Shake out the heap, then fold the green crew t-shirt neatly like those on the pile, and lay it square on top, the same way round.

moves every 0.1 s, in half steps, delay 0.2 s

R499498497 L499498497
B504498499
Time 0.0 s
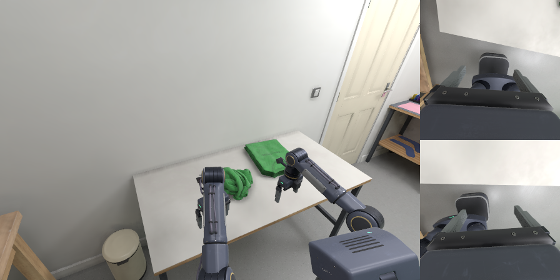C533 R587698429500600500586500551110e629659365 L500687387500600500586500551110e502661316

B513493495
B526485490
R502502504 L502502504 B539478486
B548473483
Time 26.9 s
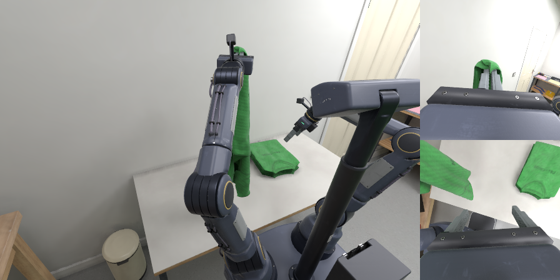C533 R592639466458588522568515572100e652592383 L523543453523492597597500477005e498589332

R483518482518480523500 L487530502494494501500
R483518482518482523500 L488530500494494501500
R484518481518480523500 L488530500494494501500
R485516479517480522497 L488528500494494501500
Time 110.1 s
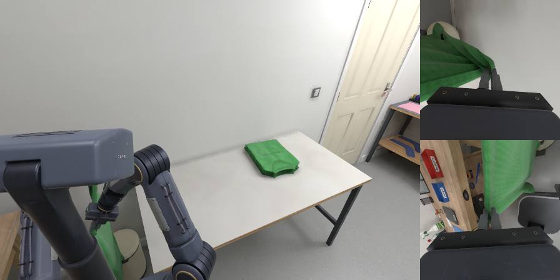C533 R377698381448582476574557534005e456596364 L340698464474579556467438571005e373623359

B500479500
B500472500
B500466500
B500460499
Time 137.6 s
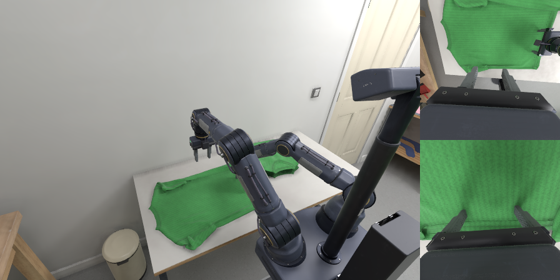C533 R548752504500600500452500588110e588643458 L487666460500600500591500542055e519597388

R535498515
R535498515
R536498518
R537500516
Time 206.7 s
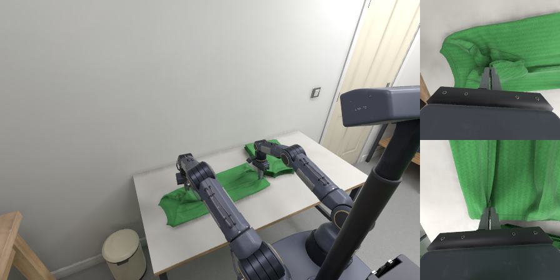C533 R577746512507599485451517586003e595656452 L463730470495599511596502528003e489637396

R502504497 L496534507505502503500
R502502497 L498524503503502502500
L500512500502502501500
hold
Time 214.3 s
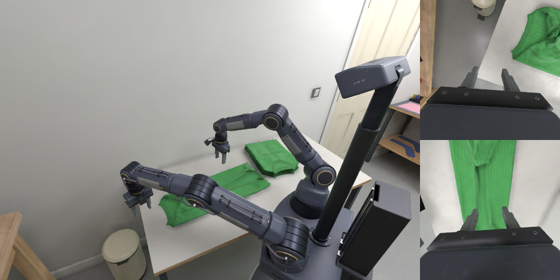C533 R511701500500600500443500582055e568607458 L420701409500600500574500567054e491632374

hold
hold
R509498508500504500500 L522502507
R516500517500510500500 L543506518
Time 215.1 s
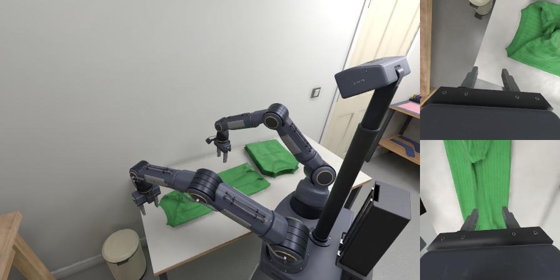C533 R514701505500600500450500587055e569607460 L430703413500600500575500567054e494625373

R532502536500522500500 L594516542500502500500
R533502535500522500495 L594516542500504500500
R531502533502524501500 L594516542
R531502533502524501494 L592518541
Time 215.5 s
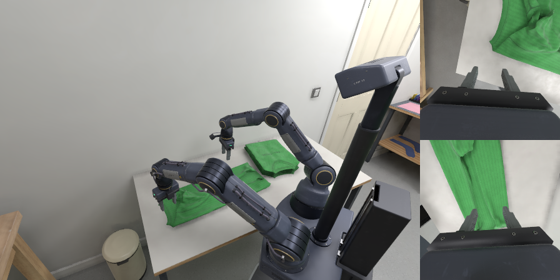C533 R520702512500600500466500594058e570607463 L449707422500600500576500565054e502615374

R532504532500524500504 L593518544500502500500
R530504531500524500500e498506511 L591516543500504500500
R530504531500524500500e496508510 L592516545
R530504528500522500500 L592518545501502498500
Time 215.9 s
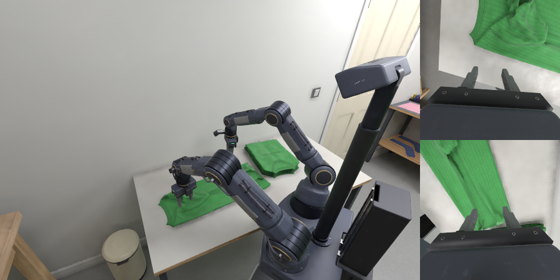C533 R526702519500600500483500599058e572607466 L468711431499600500577501564054e508610377

R530504528500522500500 L592518545501502498500
R530504528500522500500 L590518544500504500500
R530506528500524500500 L589518546
R528506527500524500503 L591518547500502500500
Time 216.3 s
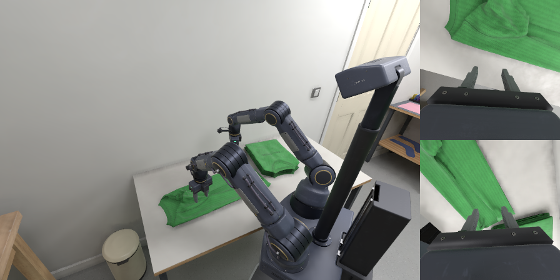C533 R532704525500600500499500600052e572608468 L487714440500600500578500562054e513607384

R528506527500524500500 L591518547501502498500
R527506524502524501495 L588518548501504498503
R528506522502524501500 L586518547500504500500
R528506522500524500500 L589518551500504500500
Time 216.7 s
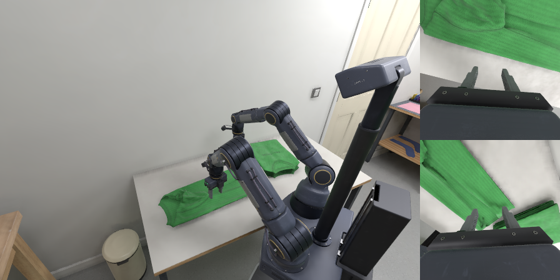C533 R538705531500600500517500599055e573609471 L505719451500600500579500561054e520607393

R528508522500524500505 L589516551500504500500
R527510521500524500500 L584516550500504500503
R527512521500524500500 L589516551501504498495
R525514520500526500500e490516513 L586516551501504498500
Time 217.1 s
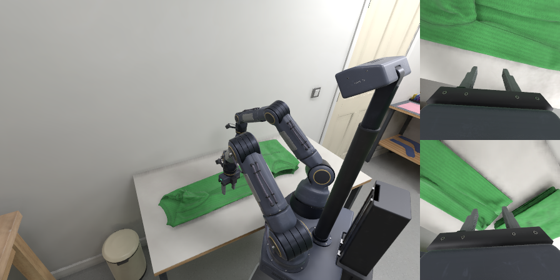C533 R544707537500600500534500594054e573610474 L523722461500600499581501559057e527609403

R525516520501526498500 L585516553502504501500
R523518519501524498500 L583516552502506501504
R525522520500524500500 L587516554500506500515
R524524518502526501497 L587516554501504498500
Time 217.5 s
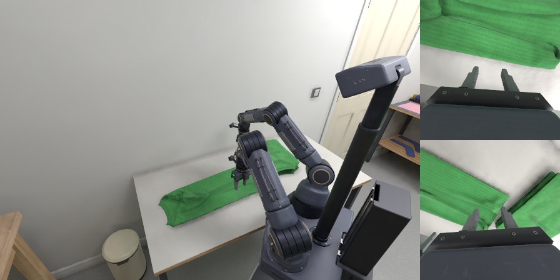C533 R549710541500600500550500586050e572613476 L541726473500600500583501556051e537614414

R524526518502526501507 L585518553501504498500
R524530515500526500500 L582518554502506501500e545546542
R523534516500526500500 L582520554502506501495
R523538516500526500500 L582522554
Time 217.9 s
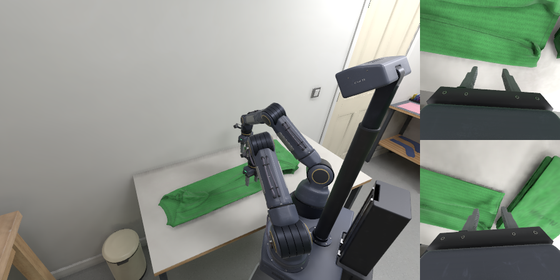C533 R554716546500600500565500576050e572616480 L559730484500600499585500553064e547621423

R525544516500528500500 L582526554501504498500
R525554513500526500500 L579530551
R521570511502524501500 L569536548500504500500
R519584507502520501500e483558532 L563538542
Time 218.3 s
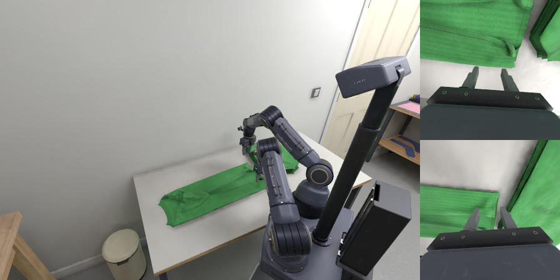C533 R559725550500600500579500562047e571621485 L576735496500600499586500550051e558632432

R516578505500516500503e484556525 L548532532e530566521
R510556504501510498500 L532522520503500499500e512550515
R504526500 L513510510
hold
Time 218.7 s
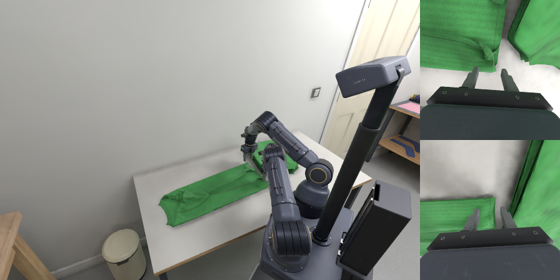C533 R562741552500600499586500550047e568632491 L588742505500600499587501549051e568647438

R501498498500500500496
hold
hold
R500498496502500501506
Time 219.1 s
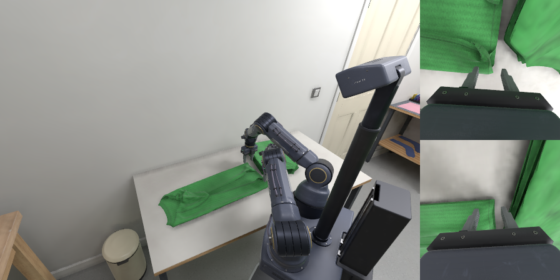C533 R562744552501600500587500549050e567634492 L589743506500600500587500549051e568650438

hold
hold
R501496498500500500500
hold
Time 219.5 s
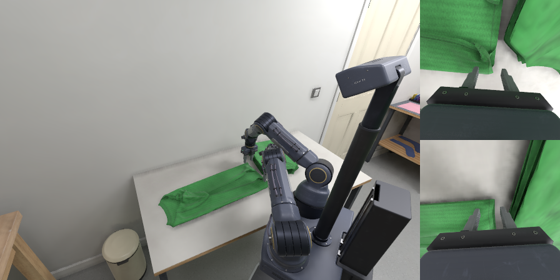C533 R562744552500600500587500549046e567634492 L589743506500600500587500549051e568650438

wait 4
R499498497 L499500494
R498498496
L498498496
hold
hold
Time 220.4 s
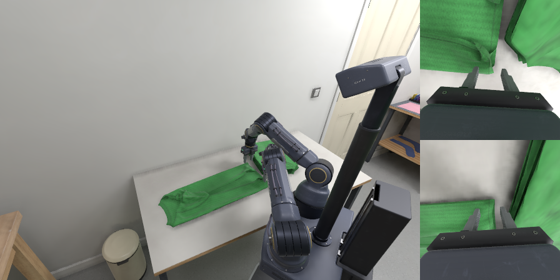C533 R562744552500600500587500549046e567634492 L588744505500600500587500549051e568649438

R501504498 L499504497
R501512498 L500512496
R501520498 L500522496
R501526498 L501528498
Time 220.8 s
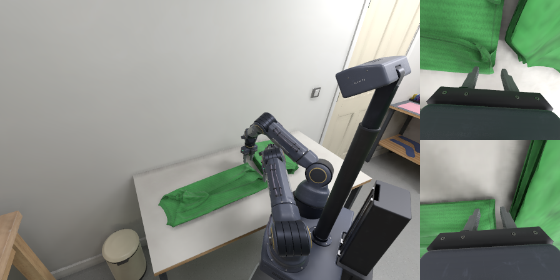C533 R562744552500600500587500549046e567634492 L588744505500600500587500549051e567650438

R499530497 L501532498
R499530497 L501530498
R501522498 L499522497
R502516497 L499516497
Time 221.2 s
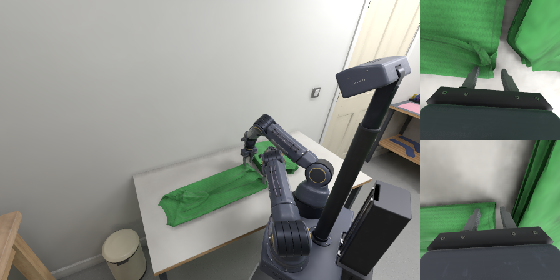C533 R562750552500600500587500549046e567638493 L588750505500600500587500549051e568654439

R499506497 L500510496
hold
hold
hold
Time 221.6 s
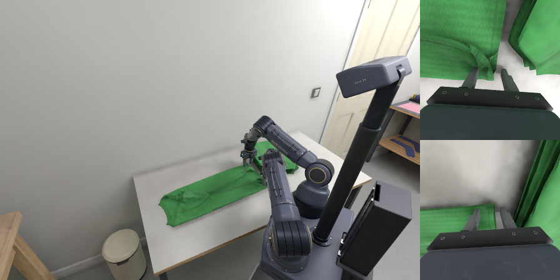C533 R562753552500600500587500549046e567640495 L588752505500600500587500549051e568656439

R501504498496500507500 L500508496495500508500
R501504498494500513493 L500508496492500516492
R502504497496500510500 L502506497494500513500
hold
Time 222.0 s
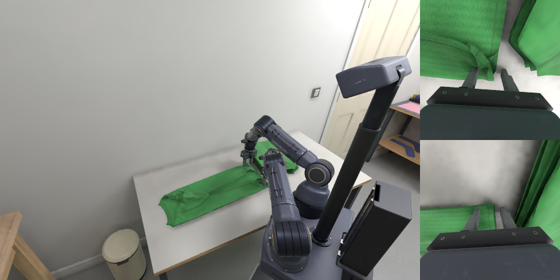C533 R562753552496600498587504549046e568640496 L588753505495600498587505549051e570657439

R500502496500500500500
hold
hold
R502502497500500500493 L500504496500500500493
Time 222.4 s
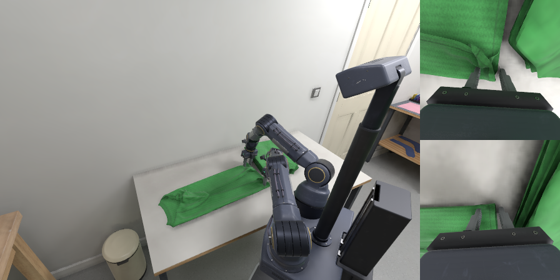C533 R562753552493600497586507550039e571639498 L588753505491600496586509549043e574660440

R500502496 L497504493
R499502494500502500493 L495504492499500502492
R495502492499502502500 L493504493498500503500
R494502494499500502493 L493504493498500503493
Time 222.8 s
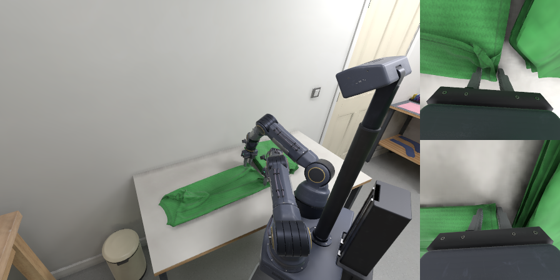C533 R562753552492600497586508550027e571639498 L588753505491599496586510549031e574660439

R494502494498500503500 L492504490497500505500
R494502494498500503494 L492504490497500505492
R494502491497500505500 L492504490497500505500
R494502491499500506494 L492504490497500505493
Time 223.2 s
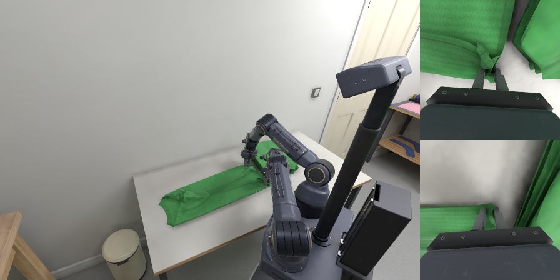C533 R561753551490599495587511549015e571639498 L586753504487599494586514549017e574660439

R494502491497500508500 L492504490
R493502493496500507495 L494504491499500502500
R493502493497500505495 L492502490
R493502493 L492502490
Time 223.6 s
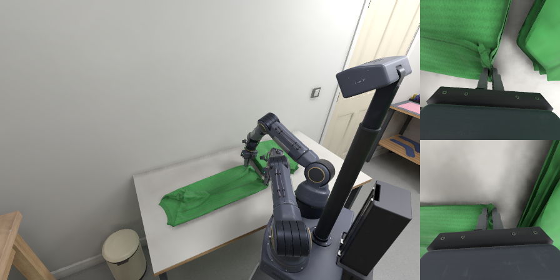C533 R559753550485599494586516549006e573638499 L585752503485599493586517549009e575661439

L494502491
hold
R500502496500500500490
hold
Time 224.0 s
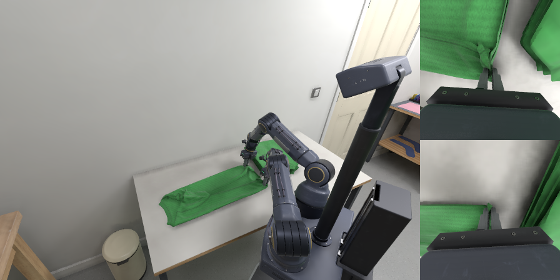C533 R558753550484598493586517549005e574638500 L584752503484599493586517549008e574659439

hold
hold
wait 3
R496490495501500498500 L496492495501500498500
R491476492 L493478493502500497500
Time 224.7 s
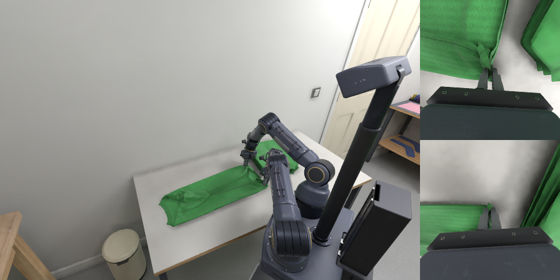C533 R558753550484598493586518549004e574638500 L584752503484599493586517549008e574659439

R484458488501500498500 L487460490504500493495
R481446486502500497500 L485448486504500490500
R477442484e483468466 L481442486505500489500
R476442482502500497500 L479442485505500489500
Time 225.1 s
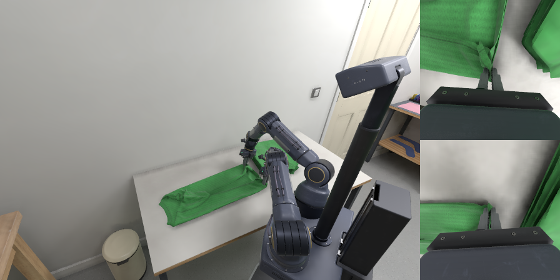C533 R556749549485599493586517549004e573635497 L582748502487599494586514549007e571653439

R474442481 L476442482505500489500
R474444481500500496500 L474446481505500489500
R473444483 L471446482505500489500
R469446481502500497500 L472446480505500489500
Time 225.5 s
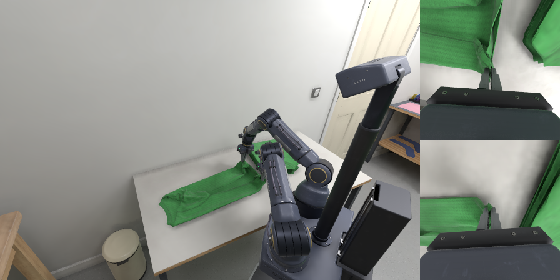C533 R551737545487599494586514549004e570627490 L578737499495600498587506549004e562639435

R472448480502500497500 L472448480505500489500
R472448480502500497500 L470446479505500489500
R471446482502500497500 L469448481505500489500
R471448482 L472448480505500489500e450470467
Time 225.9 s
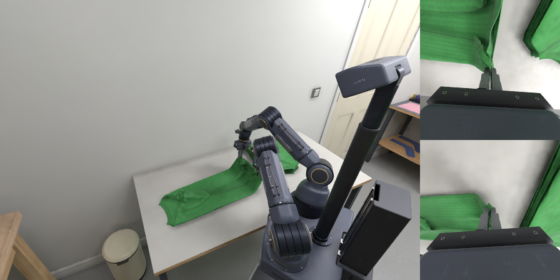C533 R545726542490599495586511549004e569622483 L572726496503600501587497549004e553628429

R470448479502500497500 L470448479505500489500
R470448479 L469448478505500489500
R468448480502500497500e487492471 L469448481506500487500
R468448480 L469448481506500487500
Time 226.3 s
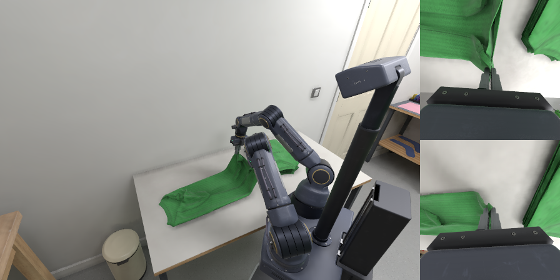C533 R539715539492600496586509549004e568617477 L565715492511599505586488549004e543620422

R469450478500500496500 L468450480506500487500
R472452480 L470452479505500489500
R474458481501500498500 L474458481504500490500
R481468486501500498500 L481468486503500492500
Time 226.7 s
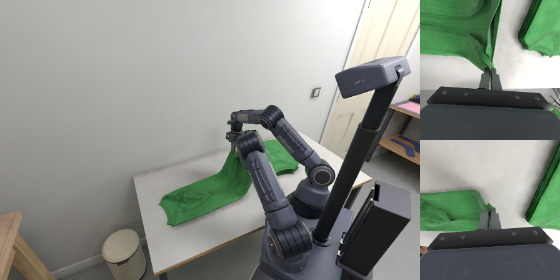C533 R532705535494600497587507550004e567615471 L559705489520598509585478548004e534614413

R491484492 L491484492
R498494496 L498494496501500498500
hold
hold
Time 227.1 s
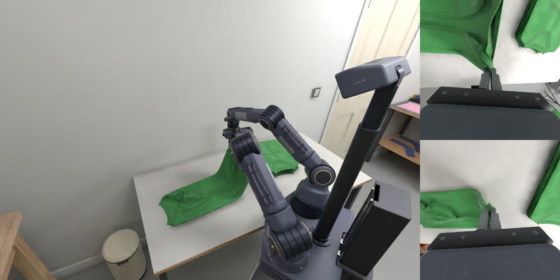C533 R528699532495600498587505550004e566613468 L554698486525596511584473548004e529612408

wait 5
B500501500
B503506500
B508516500
B513528500
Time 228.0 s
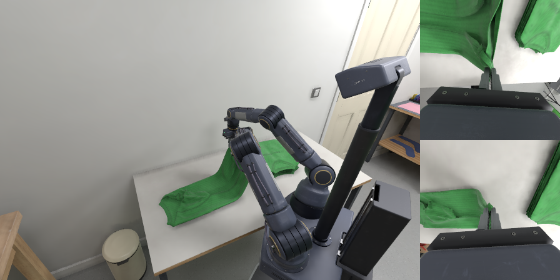C533 R528699532495600498587505550004e566613468 L555699486525596511584473548004e529612408

B517538499
B521546499
B525553499
B527559499
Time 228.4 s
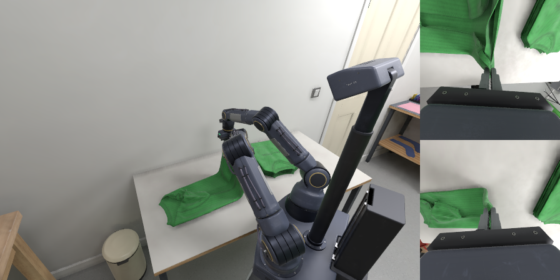C533 R518699527495600497587505550004e556614462 L545699481525596511584473548004e519612402

B529562499
B529562500
B528561500
B525555499
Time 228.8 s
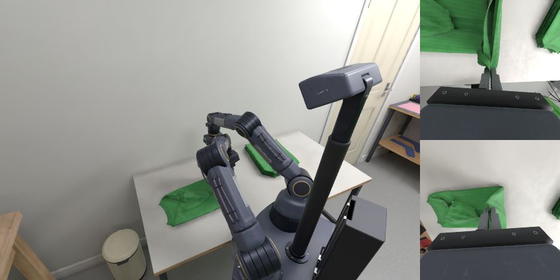C533 R496699514495600498587505549004e534614450 L522699468525596511584473547004e497612389

B523550499
B521544499
B516535500
B511524500
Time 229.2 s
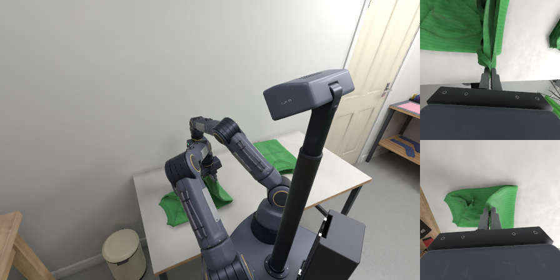C533 R474698501495600498587505549004e512613437 L500698455525596511584473547004e475612377

B506513500
hold
hold
hold
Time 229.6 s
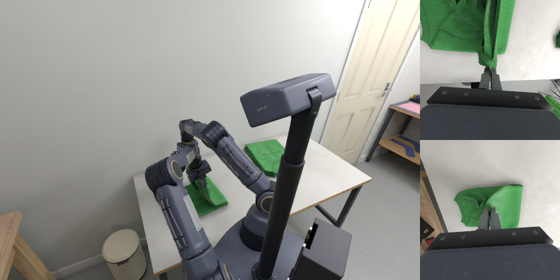C533 R463698495495600498587505549004e501613431 L489698449525596511584472547004e464612371

hold
hold
hold
hold
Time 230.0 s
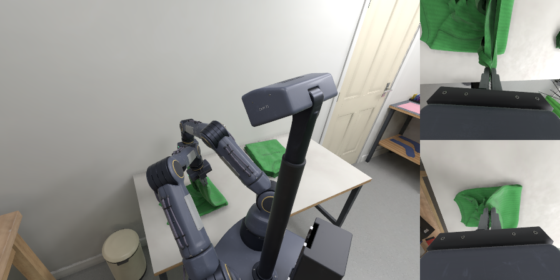C533 R464699496495600498587505549004e501613431 L490699449525596511584473547004e464612371

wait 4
R493498493501500498500 L493498493501500498500
R480500487504500498500 L481500488502500497500
R465504481506500494500 L467504482503500495500
R456506475510500492500 L457508478504498493500
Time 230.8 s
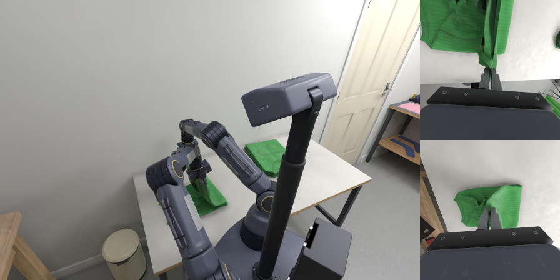C533 R463699495495600498587505549004e501614431 L489699449525596511584472547004e464612371

R455510474510500492500 L454510476503498492500
R456514475510500492500 L456514475503500492500
R460522477511498490500 L461522476504500493500
R463528477512498491500 L464530478503500495500
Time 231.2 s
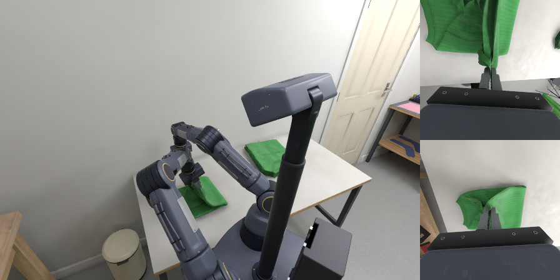C533 R455700491500600503587498549004e496617427 L481700445529595514582468547004e457612366

R467534477511500493500 L468536480503500495500
R472538480510500492500 L472540480
R474542481510498492500 L474542481502500497500
R476544482510498492500 L473542483500500496500
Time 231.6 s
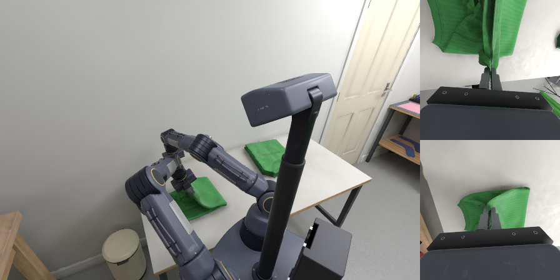C533 R447706487507599511586489549004e489624421 L473706441534593516581463546004e450615362

R476544485510500492500 L476544482501500494500
R476544485510500492500e472552485 L476544485
R477542484511500493500e472552480 L477544484502500497500
R476544482511498493500e474554481 L476544482502500497500
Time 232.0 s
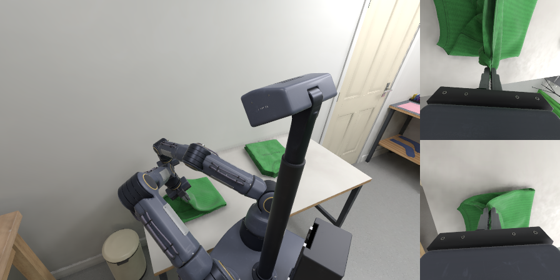C533 R441716483513598518585480549004e483632418 L467716438537592516579460546004e444620361

R476542482510498492500 L474542481503498495500
R475542484511498490500 L473542483
R475542484511498490500 L475542484502500497500
R476544485511498490500 L476544485502500497500
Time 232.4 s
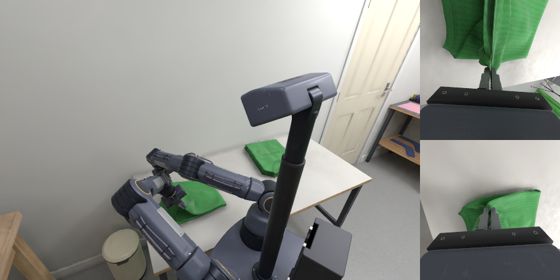C533 R436725480518595525583472548004e478642414 L462725434539590518578457545004e439626360

R478544486511498490500 L478544486502500497500
R481544486511498490500 L478544486502500497500
R482544487511498490500 L481544486503500495500
R483546489511498490500 L482546487503500495500
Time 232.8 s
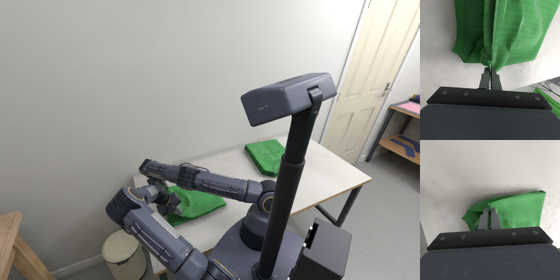C533 R430734477525591532580462546004e475655413 L457734431542589519577454545004e433633359

R486538492510498492500 L486538492502500497500
R493528493509498494500 L492528495501500498500
R499512494 L498514496
R502504497
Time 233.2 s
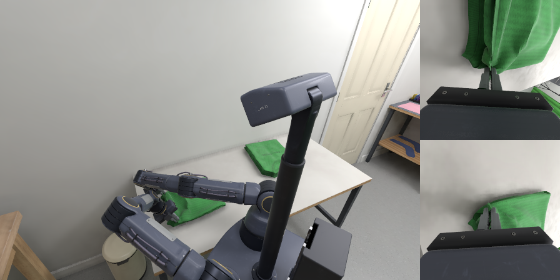C533 R426744475531587539576453544004e475670416 L453744429545587521575451544004e429641358

L501498498500500500500
L503498499
hold
hold
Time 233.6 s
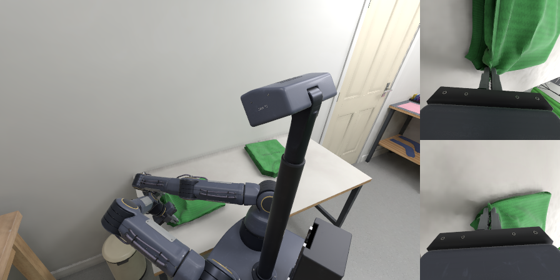C533 R425745475531586541576451543004e475673417 L452746429545587521575450544004e428643357

R507498500
L503500502
hold
hold
hold
